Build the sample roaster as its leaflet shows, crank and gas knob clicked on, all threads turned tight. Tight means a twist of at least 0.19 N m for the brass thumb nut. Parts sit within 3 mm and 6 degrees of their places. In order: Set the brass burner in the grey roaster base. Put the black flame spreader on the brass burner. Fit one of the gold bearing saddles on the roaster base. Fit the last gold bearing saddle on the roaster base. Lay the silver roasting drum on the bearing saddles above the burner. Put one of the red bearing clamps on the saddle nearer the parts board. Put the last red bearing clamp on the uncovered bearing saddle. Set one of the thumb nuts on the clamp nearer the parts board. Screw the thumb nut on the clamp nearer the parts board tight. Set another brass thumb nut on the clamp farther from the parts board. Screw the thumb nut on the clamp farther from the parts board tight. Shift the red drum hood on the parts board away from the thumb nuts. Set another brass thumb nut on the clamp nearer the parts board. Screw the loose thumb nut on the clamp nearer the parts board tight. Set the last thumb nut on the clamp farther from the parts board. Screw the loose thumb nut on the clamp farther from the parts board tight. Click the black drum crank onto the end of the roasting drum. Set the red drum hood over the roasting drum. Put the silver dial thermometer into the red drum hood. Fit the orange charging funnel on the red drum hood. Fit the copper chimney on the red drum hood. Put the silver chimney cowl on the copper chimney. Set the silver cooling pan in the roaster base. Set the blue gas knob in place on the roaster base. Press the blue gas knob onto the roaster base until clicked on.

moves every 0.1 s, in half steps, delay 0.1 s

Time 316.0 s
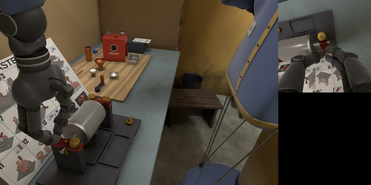C533 R451585333499600500441500419000t500491673i515511676m485512677e492488433

R505502495498596500500e498508498
R505502495500594500500e500506498
R505502495500566500500
hold
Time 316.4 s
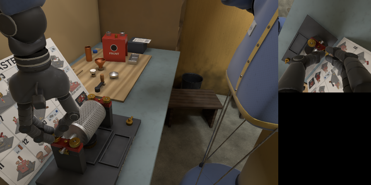C533 R451585333500600500403500475000t500491673i515512676m485512677e492488432

R506502497498506500500
hold
hold
R506494497t500522487i500481490e503488495
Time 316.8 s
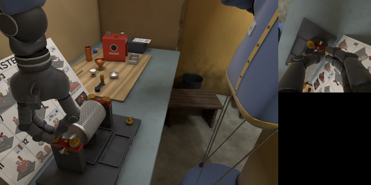C533 R451585333499600500402499481000t500491673i515512677m485513677e491489433

R506488497500494500500t500517491i500486493m500484492e507474493
R506484497500462500500t500502498i500497498m500496497e513458492
R504482499500428498500t500490503i500507501m500506501e515454492
R504482499500408498500t500486504i500510502m500508501e513462492
